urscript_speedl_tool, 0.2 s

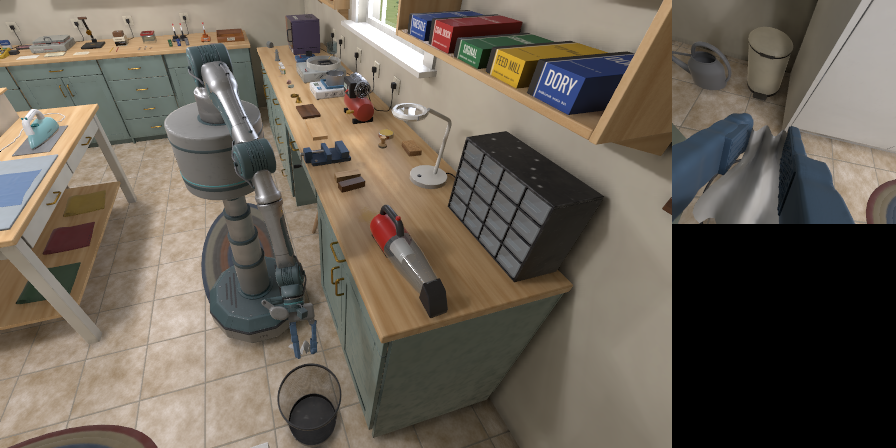R -116 1001 529, 14 67 -73, -98 -3 -21, 31. Camera 1708, 0 66 75, 100 0 0

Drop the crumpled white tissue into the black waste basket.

speedl(in_tool([-0.008, -0.004, 0.009, 0.00, 0.00, 0.00]), a=5)
rq_move(193)
